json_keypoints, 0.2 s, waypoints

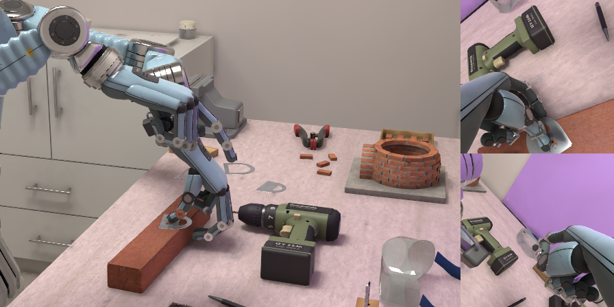R 608 -252 999, 0 0 -100, 96 29 0, 0, tips 34 119 85, 32 167 127, 6 63 69, -10 58 62, -21 57 57. L 575 -103 823, -52 -10 -85, -83 -15 53, 35, tips 16 -63 127, 25 -115 127, 6 -115 127, -9 -63 71, -21 -61 63. Camera 933 -1275 1373, -22 92 -32, 97 24 2
{"right": {"points": [607.7, -252.5, 1118.8, 598.6, -255.3, 998.7, 617.7, -249.4, 998.8], "thumb": [34.3, 118.8, 85.3], "index": [31.6, 166.9, 127.3], "middle": [5.7, 62.8, 68.8], "ring": [-9.5, 58.4, 62.5], "little": [-21.2, 57.1, 57.1]}, "left": {"points": [638.2, -91.4, 924.1, 552.3, -107.0, 837.3, 598.3, -98.7, 807.9], "thumb": [16.4, -63.4, 126.8], "index": [25.5, -114.9, 127.3], "middle": [6.3, -115.4, 127.1], "ring": [-9.1, -62.9, 71.5], "little": [-20.9, -60.7, 62.5]}}

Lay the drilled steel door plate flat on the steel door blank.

{"right": {"points": [608.0, -252.5, 1118.6, 598.8, -255.3, 998.6, 618.0, -249.4, 998.6], "thumb": [34.2, 118.9, 85.2], "index": [31.6, 166.8, 127.4], "middle": [5.8, 62.8, 68.6], "ring": [-9.9, 58.3, 62.7], "little": [-20.4, 57.1, 57.3]}, "left": {"points": [642.6, -91.3, 922.8, 556.7, -107.0, 836.0, 603.1, -98.5, 806.3], "thumb": [15.4, -62.4, 126.8], "index": [25.4, -115.1, 127.3], "middle": [6.3, -115.5, 127.2], "ring": [-9.2, -63.0, 71.4], "little": [-20.3, -60.2, 62.4]}}
